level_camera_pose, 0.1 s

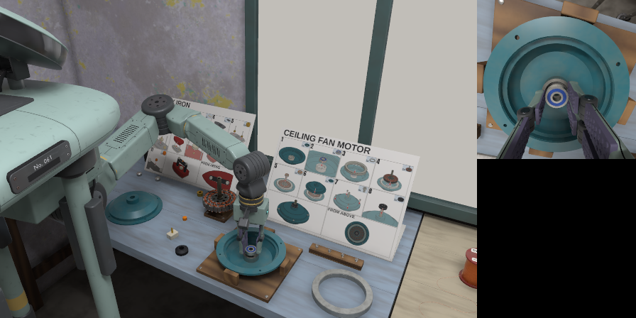R 23 731 868, 0 100 0, -96 0 29, 30. Base. Camera 1569, -1 47 88, 100 2 0
R506683467500600500404500529030 B500500500

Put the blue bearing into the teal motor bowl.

R506684467500600500404500529000
